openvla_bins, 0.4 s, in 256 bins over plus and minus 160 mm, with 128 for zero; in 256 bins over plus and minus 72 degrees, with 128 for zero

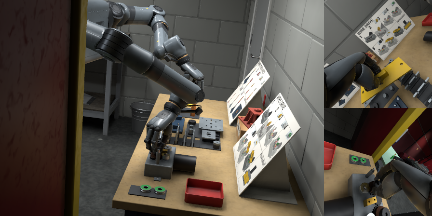R -16 142 1517, -17 96 23, -68 5 -73, 17, tips 17 31 123, 25 64 125, 6 64 124, -13 41 58. L 126 -56 1832, -10 95 30, -92 -20 33, 7, tips 17 -34 123, 24 -58 125, 6 -57 125, -14 -43 56. Base. Camera 1534, 10 -95 -30

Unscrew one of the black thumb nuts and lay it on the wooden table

126 128 128 136 48 101 5 128 128 128 128 128 128 128 128 128 128 128 128 128 128 128 128 128 128 0 128 128 128 128 128 128 128 128 128 128 128 128 128 128 128
